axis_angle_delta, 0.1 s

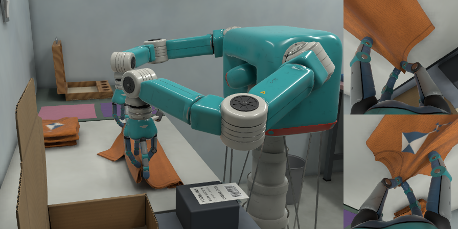R 502 -96 81, 0 1 -100, 100 7 0, 0, tips 0 -4 123, 75 0 122, 0 9 123, -76 0 122. L 484 248 81, 0 1 -100, -100 -6 -1, 0, tips 0 7 124, 76 0 122, 0 -6 124, -76 0 122. Base. Camera 574 1163 484, -18 -94 -28, -98 18 0

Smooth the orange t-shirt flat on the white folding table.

right position: -1.4 -0.1 1.3; rotation: -0.31 0.95 -0.03 0.2; thumb: 0.0 2.8 -2.4; index: 0.0 0.0 0.0; middle: 0.0 -3.8 -3.6; ring: 0.0 0.0 0.0
left position: -1.2 -0.1 1.3; rotation: 0.34 0.91 0.24 0.1; gripper: 0.1; thumb: 0.0 -3.1 -2.5; index: 0.0 0.0 0.0; middle: 0.0 4.0 -3.9; ring: 0.0 0.0 0.0
base: 0.0 0.0 0.0
